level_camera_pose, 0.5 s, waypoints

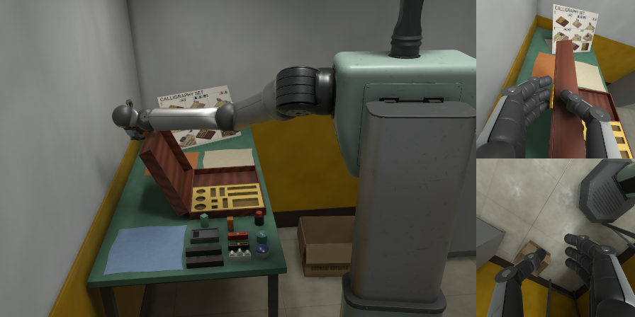R 666 724 1306, 0 100 0, -73 0 -68, 30, tips 0 -25 145, 23 23 147, 0 23 146, -23 23 146. L -384 550 1459, 6 54 84, 98 -20 6, 15, tips 0 17 145, 23 -15 146, 0 -15 147, -23 -14 146. Base. Camera 858, -2 42 91, 100 4 0
R666681576500600500427500432030t500500500i500500500m500500500r500500500 L404638615506554584598480506015t500500500i500500500m500500500r500500500 B500500500

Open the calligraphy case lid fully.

R667681576500600500427500432030i500500499r500499499 L395643614511552585595469506014
